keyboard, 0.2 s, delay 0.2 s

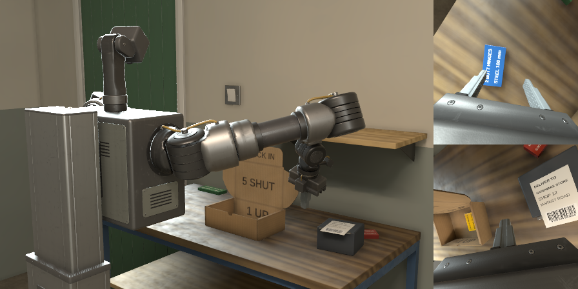R 281 459 1573, 1 91 40, 72 28 -64, 0. L -189 526 2013, 10 95 29, 95 0 -31, 79. Base. Camera 598, 0 17 99, 100 1 0

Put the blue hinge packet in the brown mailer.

L> a3 f1 w2 q1
